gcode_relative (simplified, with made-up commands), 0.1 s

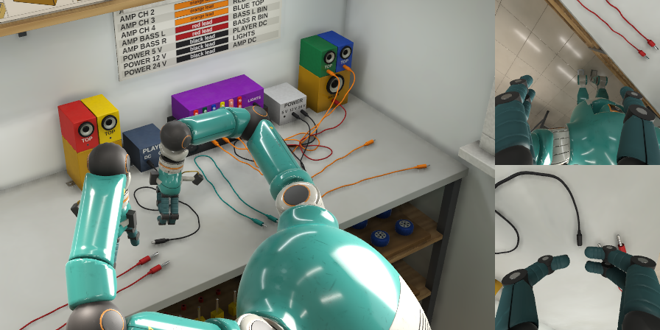R 440 -205 77, 15 10 -98, -54 84 0, 20, tips 0 -19 130, 12 17 130, -12 18 131. L 372 167 258, 0 0 -100, 0 -100 0, 126, tips 0 75 145, 12 -74 147, -12 -74 147. Base. Camera -162 1151 1231, 23 -80 -56, -96 -28 2

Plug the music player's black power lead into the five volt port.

T1 G91 G1 X-0.2 Y1.2 Z-13.0 A0.0 B0.0 C0.0 S19.6
